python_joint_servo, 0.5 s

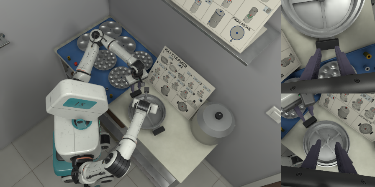R joints 149 10 -122 97 -30 45 -3, 425 93 1092, 23 45 -86, 89 -45 0, 38. L joints 130 59 -119 116 -70 87 -18, 394 276 953, 0 0 -100, -93 -36 0, 38. Torso joints 289. Base. Camera 210 -497 2394, 13 45 -88, 99 -16 6
right.servo_j([2.608, 0.169, -2.130, 1.693, -0.528, 0.793, -0.048])
right.gripper.move(0.038)
left.servo_j([2.269, 1.025, -2.080, 2.019, -1.221, 1.524, -0.310])
left.gripper.move(0.038)
torso.move(0.289)
base.move(0.000, 0.000, 0.000)

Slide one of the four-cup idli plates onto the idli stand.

right.servo_j([2.607, 0.166, -2.129, 1.691, -0.528, 0.793, -0.046])
left.servo_j([2.271, 1.031, -2.080, 2.023, -1.222, 1.526, -0.311])
base.move(0.000, 0.000, 0.121)
